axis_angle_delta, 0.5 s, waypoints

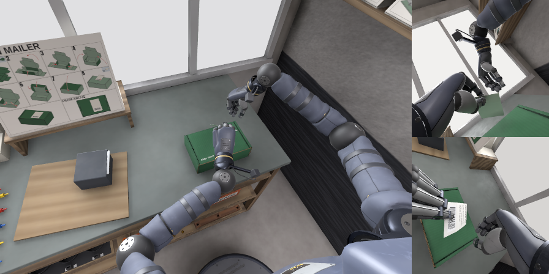R 636 -228 175, -18 -10 -98, 84 50 -21, 12, tips 15 33 125, 21 60 126, 4 60 125, -12 61 122, -27 63 109. L 585 -149 180, 74 -41 -53, -46 26 -85, 0, tips 15 -43 123, 17 -52 125, 6 -45 63, -10 -43 56, -22 -42 51. Base. Camera 192 187 810, 50 -32 -81, -45 -89 7

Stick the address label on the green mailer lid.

right position: 0.1 4.9 -2.6; gripper: 1.3; thumb: 0.0 0.0 0.0; index: 0.0 0.1 -0.1; middle: 0.0 0.0 0.0; ring: 0.0 0.0 0.0; little: 0.0 0.0 0.0
left position: -0.2 -0.5 -4.8; rotation: 0.01 0.01 1.00 7.0; gripper: 0.1; thumb: 0.5 -1.7 -0.7; index: 0.3 1.9 -0.9; middle: 0.0 0.0 0.0; ring: 0.0 0.0 0.0; little: 0.1 0.2 0.1
base: 0.0 0.0 0.0
